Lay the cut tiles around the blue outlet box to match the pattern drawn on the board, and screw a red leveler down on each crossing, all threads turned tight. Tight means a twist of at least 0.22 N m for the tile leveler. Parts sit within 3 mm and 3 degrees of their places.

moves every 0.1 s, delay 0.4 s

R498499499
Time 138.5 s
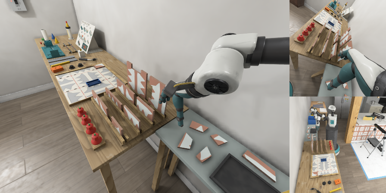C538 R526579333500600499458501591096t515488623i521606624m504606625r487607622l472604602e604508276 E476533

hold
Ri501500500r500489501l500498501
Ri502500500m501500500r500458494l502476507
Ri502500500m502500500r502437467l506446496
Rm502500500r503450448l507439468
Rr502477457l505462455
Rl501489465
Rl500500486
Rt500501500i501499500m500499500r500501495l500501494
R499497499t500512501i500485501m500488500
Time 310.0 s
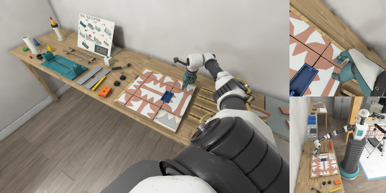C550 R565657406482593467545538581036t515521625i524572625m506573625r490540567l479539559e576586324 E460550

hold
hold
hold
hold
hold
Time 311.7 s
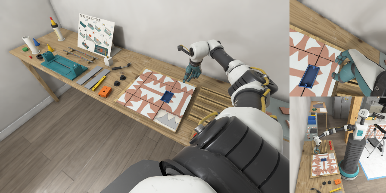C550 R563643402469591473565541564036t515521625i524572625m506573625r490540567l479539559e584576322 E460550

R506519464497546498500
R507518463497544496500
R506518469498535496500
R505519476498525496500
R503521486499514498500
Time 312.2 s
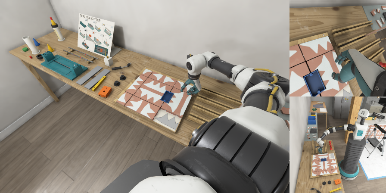C550 R563654388457590503590543497036t515521625i524572625m506573625r490540567l479539559e590573318 E460550

R500521494
R498516499
R496508501500500499500
R495505501
R495502502i500504501
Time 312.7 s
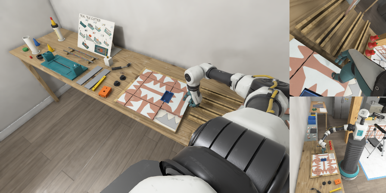C550 R567665377467593518581538455036t515521625i524572625m506573625r490540567l479539559e592576315 E460550

R495500503i500505501
R495498503
R495498501i500501500
R497497500
R502493497i500498499m500498499
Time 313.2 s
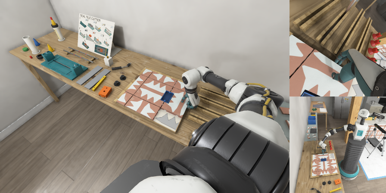C550 R565668378468593518581537455036t515521625i523571626m506573625r490540567l479539559e589584314 E460550

R506487495m500497499
R507479495
R505474497
R502473498m500501500
R501477498m500501500
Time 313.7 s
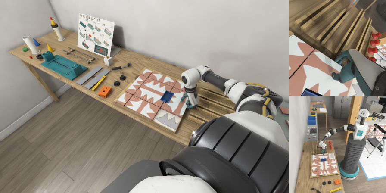C550 R565667378467593518581537455037t515521625i523573625m506573625r490540567l479539559e588584314 E460550

R500485499
R499493499
hold
hold
hold
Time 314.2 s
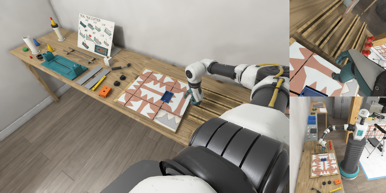C550 R567657377468593518581537455036t515521625i523572625m506573625r490540567l479539559e593566317 E460550

R500508499
R499518499
R498526499500501501500
R498525500
R497518500500500500500
R496510500
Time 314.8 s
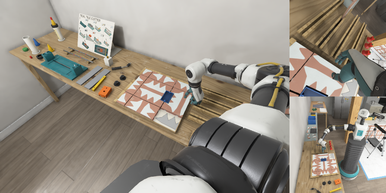C550 R567658377467593518581537455036t515521625i523572625m506573625r490540567l479539559e593566318 E460550

R495504501
R495502502i501503501
R495500502i501504501
R495498502
Ri500501500
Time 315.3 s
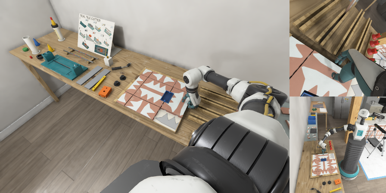C550 R566668377467593518581538454035t515521625i523569625m506573625r490540567l479539559e590582314 E460550

R498497500m500499500
R502493498i499498500
R506487496m500498500
R507479495
R505474496
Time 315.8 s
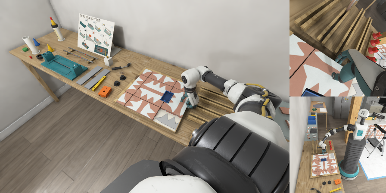C550 R564668378467593518581538454038t515521625i524574626m506574625r490540567l479539559e588585314 E460550

R502474497
R501477498
R500485499
hold
hold
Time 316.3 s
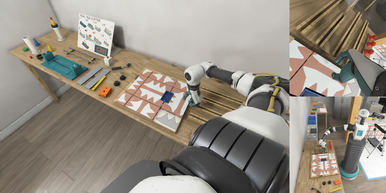C550 R567660377467593518581538454036t515521625i523572626m506572625r490540567l479539559e592574315 E460550

hold
R496505494499500499500
R492512489499500498500
R489518488499500498500
R491519490499500498500
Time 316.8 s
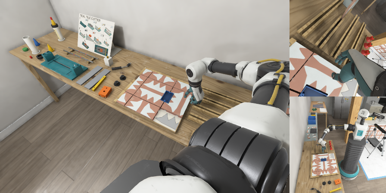C550 R567656377467593518581538454036t515521625i523572626m506572625r490540567l479539559e593563318 E460550

R494519493
R497518497500500499500
R498512499
R497506501
R496501501
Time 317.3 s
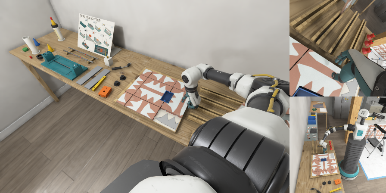C550 R564664373469594516581535454036t515521625i523572626m506572625r490540567l479539559e592575315 E460550

R495500501
R496498502
R496498502
R495498502
R495499502
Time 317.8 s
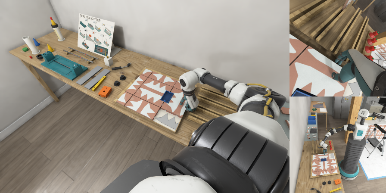C550 R562669373470594516582534454036t515521625i523572626m506572625r490540567l479539559e590583313 E460550

Ri501499499
hold
hold
Ri500497500
hold
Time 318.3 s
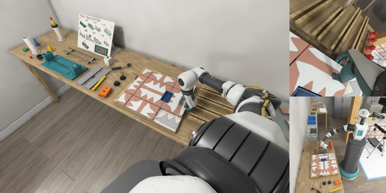C550 R561669374470594516582534454037t515521625i523574626m507573625r490540567l479539559e588585313 E460550

R500496499
R504492496
R507484495
R506476496
R503472498i500501500
R501473498
R500481498
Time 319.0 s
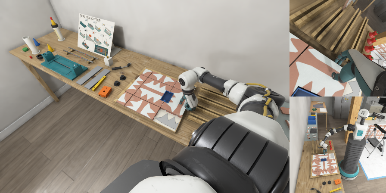C550 R562667373470594516582534454036t515521625i524571625m506572625r490540567l479539559e589583313 E460550

R499489499
hold
hold
hold
B498500499
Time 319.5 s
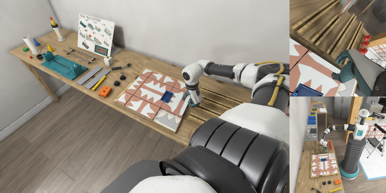C550 R564656372470594517582534454036t515521625i524572625m506572625r490540567l479539559e593564318 E460550

B491498496
B481496493
B470495489
B461494485
B454492481
B448491479
